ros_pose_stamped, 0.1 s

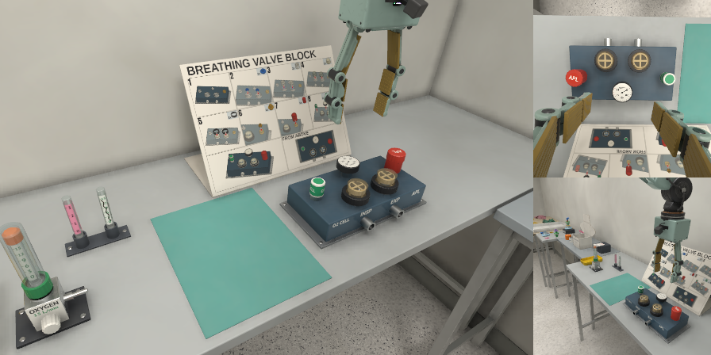R 853 -368 218, 1 0 -100, 12 99 0, 100. Base. Camera 367 147 512, 70 -43 -57, -50 -86 4
pose: {position: {x: 0.8526, y: -0.3677, z: 0.2175}, orientation: {x: 0.062, y: 0.998, z: -0.001, w: 0.004}}
gripper: {position: 0.1004}
base: {forward: 0.0000, left: 0.0000, turn_left: 0.000}

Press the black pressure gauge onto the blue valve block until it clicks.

pose: {position: {x: 0.8526, y: -0.3677, z: 0.2225}, orientation: {x: 0.062, y: 0.998, z: -0.001, w: 0.001}}
